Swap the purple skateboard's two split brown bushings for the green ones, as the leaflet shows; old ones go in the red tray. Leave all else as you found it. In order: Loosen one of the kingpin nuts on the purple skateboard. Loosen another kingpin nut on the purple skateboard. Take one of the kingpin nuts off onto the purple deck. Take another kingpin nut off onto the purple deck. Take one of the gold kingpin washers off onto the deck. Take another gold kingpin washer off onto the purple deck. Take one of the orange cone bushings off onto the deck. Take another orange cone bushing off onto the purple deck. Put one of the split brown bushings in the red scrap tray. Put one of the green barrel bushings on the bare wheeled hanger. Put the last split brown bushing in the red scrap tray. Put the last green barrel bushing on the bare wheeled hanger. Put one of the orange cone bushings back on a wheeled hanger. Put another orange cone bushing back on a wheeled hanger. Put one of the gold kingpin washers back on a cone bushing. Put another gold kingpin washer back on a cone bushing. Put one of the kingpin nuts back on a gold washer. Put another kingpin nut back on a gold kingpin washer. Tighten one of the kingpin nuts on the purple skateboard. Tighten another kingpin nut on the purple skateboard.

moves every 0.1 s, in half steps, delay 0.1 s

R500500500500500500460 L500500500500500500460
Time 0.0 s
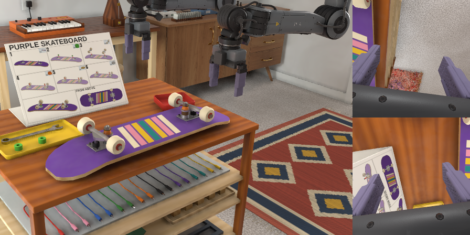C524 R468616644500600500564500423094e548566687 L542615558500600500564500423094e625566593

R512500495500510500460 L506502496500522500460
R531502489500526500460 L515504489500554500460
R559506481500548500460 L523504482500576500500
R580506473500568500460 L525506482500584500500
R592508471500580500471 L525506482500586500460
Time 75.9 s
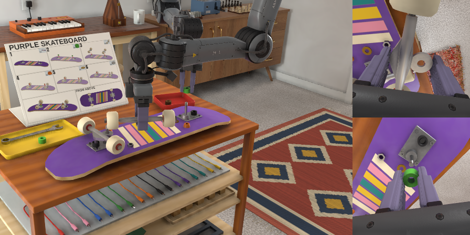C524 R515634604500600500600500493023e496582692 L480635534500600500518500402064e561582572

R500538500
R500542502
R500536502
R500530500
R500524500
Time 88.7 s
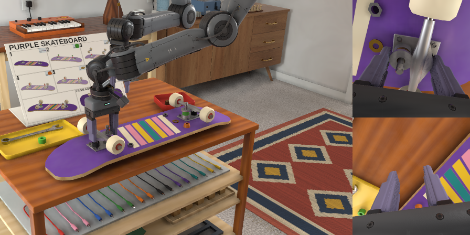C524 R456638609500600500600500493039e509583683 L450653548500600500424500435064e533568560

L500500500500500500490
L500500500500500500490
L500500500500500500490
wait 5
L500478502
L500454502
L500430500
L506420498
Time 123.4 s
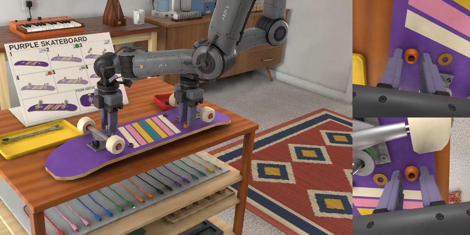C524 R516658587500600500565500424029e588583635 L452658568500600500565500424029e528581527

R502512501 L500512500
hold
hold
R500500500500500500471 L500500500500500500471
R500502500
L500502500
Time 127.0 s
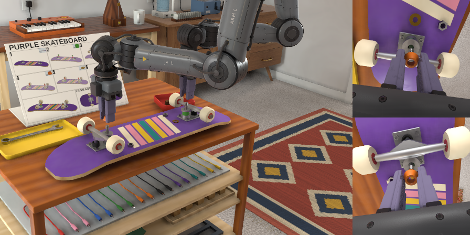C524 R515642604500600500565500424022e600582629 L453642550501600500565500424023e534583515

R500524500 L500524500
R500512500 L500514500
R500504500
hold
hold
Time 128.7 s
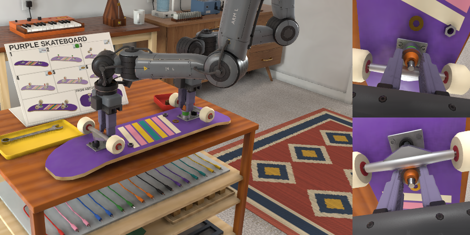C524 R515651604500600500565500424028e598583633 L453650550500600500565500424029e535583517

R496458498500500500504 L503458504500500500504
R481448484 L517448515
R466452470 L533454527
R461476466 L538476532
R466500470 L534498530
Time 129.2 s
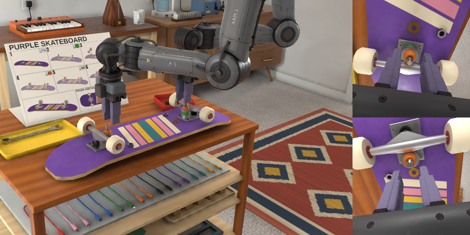C524 R510640600500600500565500424032e594583626 L458640554500600500565500424033e537584512

R479506483 L522506519
L507504508
R499500497
L500500500
hold
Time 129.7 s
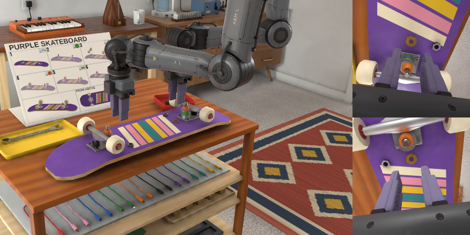C524 R506641597500600500565500424032e590584626 L461641558500600500565500424033e538584512

hold
hold
R500514500 L500516500
R500534500 L500534500
R501552503 L502552501
R501562503 L502562501
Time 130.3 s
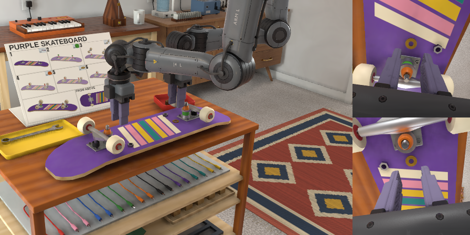C524 R506647597500600500565500424032e589584629 L461647558501600500565500424033e539584515

R500560500 L502558501
R500548500 L500548500
R500534500 L500534500
R500524500 L500524500
L500512500
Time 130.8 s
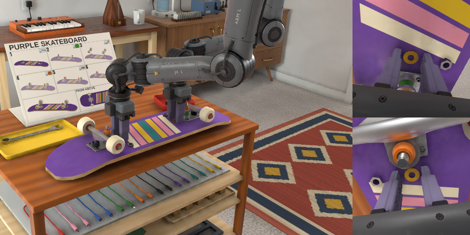C524 R506660597500600500565500424032e585584633 L462660558501600500565500424033e539583520

R500502500
hold
R500502500500500500467 L500500500500500500467
hold
L500502500
hold
R500502500
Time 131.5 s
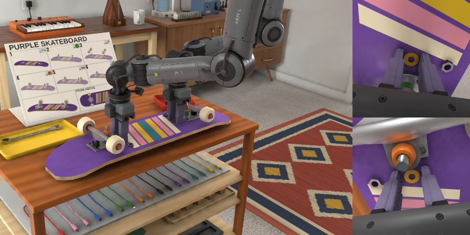C524 R506660597500600500565500424023e585584633 L461660558500600500565500424023e539583520

hold
hold
hold
R501482498 L501480498
R501456498 L501456498
R501428498 L500428500
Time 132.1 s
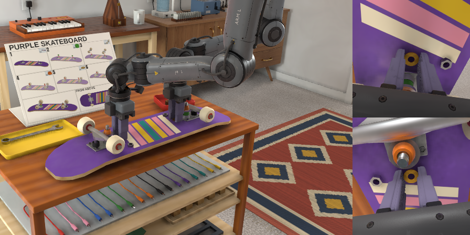C524 R506655597500600500565500424023e587584632 L462655558500600500565500424023e540584518

R503412504 L496410498
R518414518 L479414483
R534426530 L462428468
R541452535 L461452466
R534474530 L465472472
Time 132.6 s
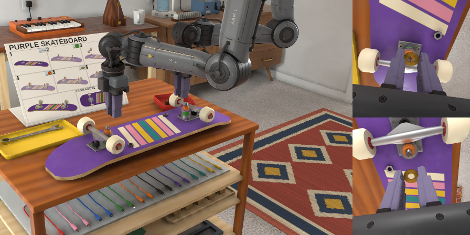C524 R511636601500600500565500424023e596583625 L456636553500600500565500424023e536584512

R520490519 L479488483
R506498505
R502500501
hold
R500504500 L500504500
R500520500 L500520500
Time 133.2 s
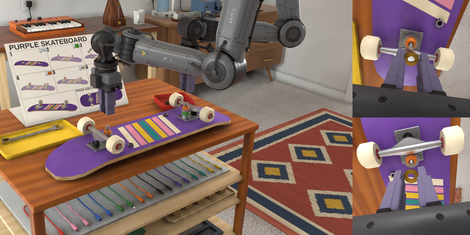C524 R515634604500600500565500424023e601582624 L453634550500600500565500424023e533583511

R502536501 L500536500
R502542501 L502542501
R500538500499498502500 L502540501499498502500
R500526500499492502500 L500526500499492502500
R500512500500486500500 L500512500500486500500
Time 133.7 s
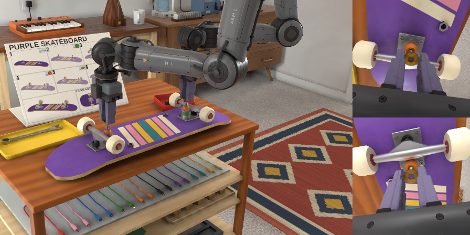C524 R515643604500600500566500425023e600582629 L453643550500600500566500425023e534583514

R501506498500480500500 L498506499500480500500
R500504500500476500500 L498504499500476500500
R500504500500474500500 L500504500500474500500
R498504499500474500500 L500504500500474500500
R498508499500476500500 L500506500500476500500
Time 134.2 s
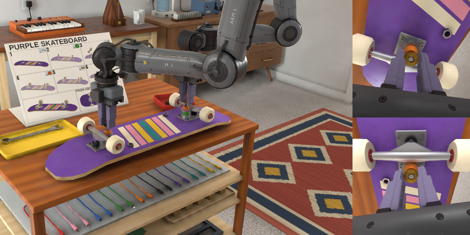C524 R515644604500600500581500441023e599583630 L453645550500600500581500441023e534583516

R500508500500480500500 L499508502500480500500
R500506500500488500500 L499506502500488500500
R500502500 L500502500
hold
hold
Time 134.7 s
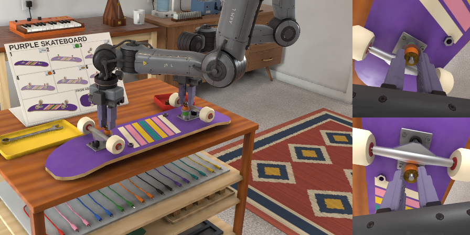C524 R515646604500600500587500451023e598583630 L453646550500600500587500451023e534583517

R500506500 L500506500
R500510500500500500510 L500512500500500500510
R499508502
R500504500 L500502500
hold
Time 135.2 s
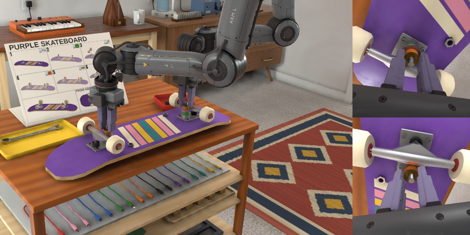C524 R515647604500600500587500451023e598583631 L453648550500600500587500451023e534583517

hold
hold
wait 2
R502484501 L500486500
R499468502500498500500 L503468499500498500500
R488462501500488500500 L512460494500488500500
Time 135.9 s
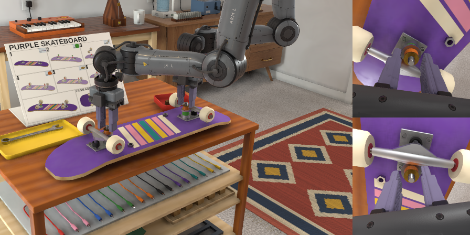C524 R515646604500600500587500451033e598583630 L453646550500600500587500451033e534583517

R474462503500474500500 L523462493500474500500
R462478506501454498500 L537478493500454500500
R454496509501436498500 L546496491500436500500
R450504511500428500500 L549506490500428500500e530502475
R452506512500428500500 L549508490501428498500
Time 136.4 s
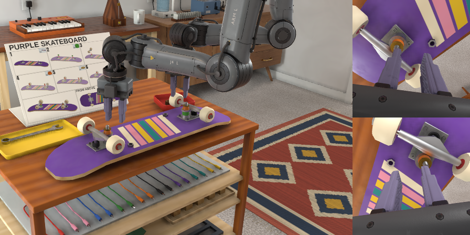C524 R506639606500600500600500491033e588584621 L462639548499600500600501490033e538584507

R458506509500436500500 L544508492501436498500
R463504507500448500500 L534506494500448500500
R479502503500470500500 L521504494498470499500
hold
hold
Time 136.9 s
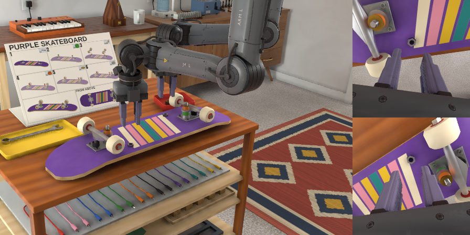C524 R497641608500600500593500536033e579583620 L471641546500600500594500535033e542583503

R501500503 L499500502500500500500
R499502502 L499502502
R500514500 L500514500
R500530500 L500530500
R500548500 L501548503
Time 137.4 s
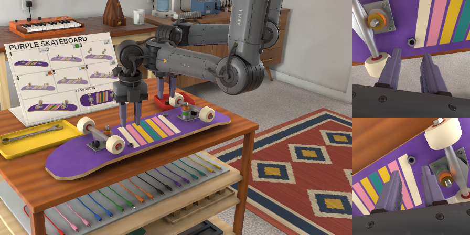C524 R497643608500600500594500535033e578584624 L470643546500600500593500536033e544584506

R500560500 L501560503
R501558503 L501558503500502500500
R502548501 L502548501
R501534498 L500534500
R498522499 L501522498
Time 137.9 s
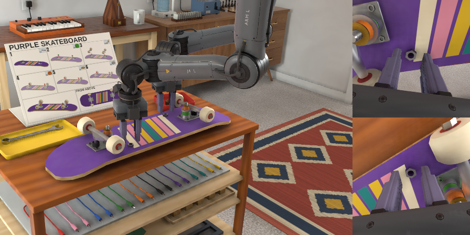C524 R497657608501600500594499535033e574583637 L471657547501600500594499535033e549583521

R500512500 L501512498
hold
L500500500
R498500499499500502467 L500498500500500500467
L500500500
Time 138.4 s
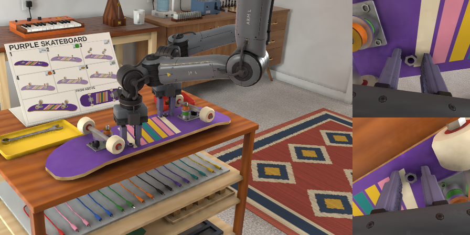C524 R497659608500600500594500535033e574582638 L471659547500600500594500535033e550583522

hold
hold
hold
hold
hold
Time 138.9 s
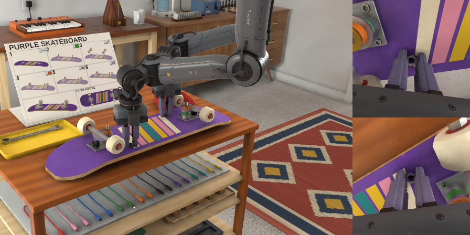C524 R497659608500600500594500535016e574582639 L471659547500600500594500535016e550583522

hold
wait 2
R500480500 L500480500
R500456500 L498458499
R499432497 L496436498
R501420498 L497422501500498500500
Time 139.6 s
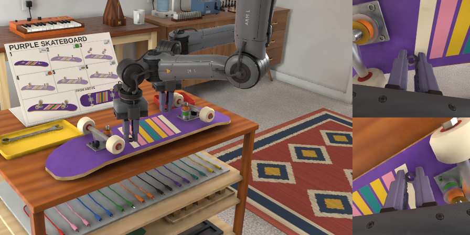C524 R497650608499600499594501535016e577583632 L471651547500600500594500535016e547584514

R505430498501494498500 L493426501500492500500
R514450498501482498500 L486444502501480498500
R521468499503454499500 L475464506501454498500
R522484500503428499500e515496469 L467482508501430498500
R521492497501416498500e519498483 L463492508500420500500e464498516
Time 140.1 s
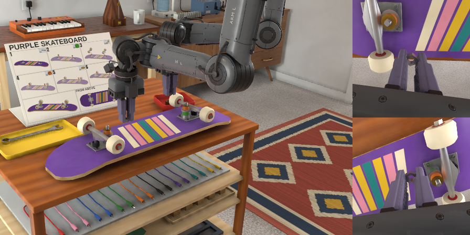C524 R501638607500600500577500564016e581583615 L465638548500600500577500564016e532583503

R523494493500416500500e524498487 L463494508500418500500e471498519
R528496493500416500500e524498492 L463494507500418500500e470496521
R525498494500414500500e525498494 L462494506500420500500e467494522
R524498496500414500500e525498494 L463494507499424502500e470494521
R525496494500416500500e525498494 L468496507499432502500e471494519
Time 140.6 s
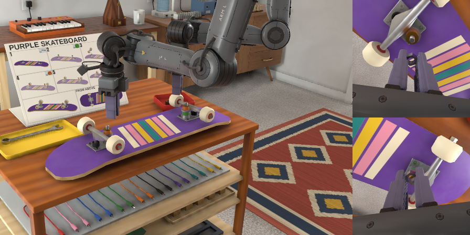C524 R507637606500600500505500600016e588583613 L455636550500600500511500599016e524582509

R528496493500416500500e525496490 L481498502500458500500e480496513
R525496494500416500500e522496491 Le494498504
R525498494499416497500e520496485
R522498495501422498500e520496490 L500500500
R512498497500452500500e514498498 L500500500500500500500
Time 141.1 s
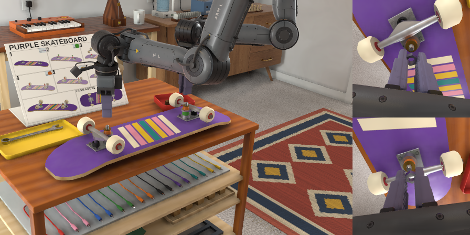C524 R514636604500600500438500579016e593582610 L453636550500600500492500600016e521581510

Re506498501
R500500500
R500500500500500500500
R500502500 L500502500
R500514500 L499514502
R500528500 L499526502
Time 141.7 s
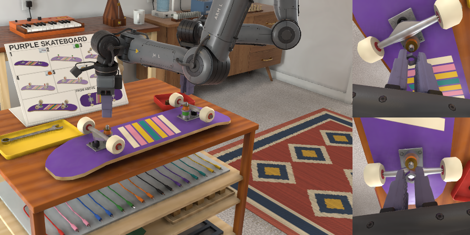C524 R515636604500600500428500569016e595582612 L453636550500600500492500600016e522581512

R501532503 L501532503
R499528502 L500530500
R498520499 L501522498
R500514500 L501512498
R501512498 L500510500
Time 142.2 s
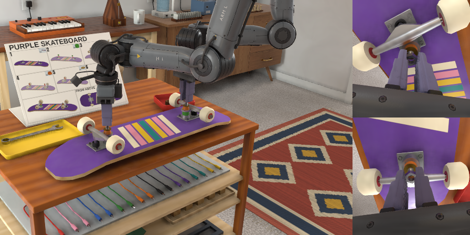C524 R515643604500600500428500569016e593583621 L453643550500600500492500600016e526582520

R500512500 L500512500
hold
R500502500 L500502500
hold
hold
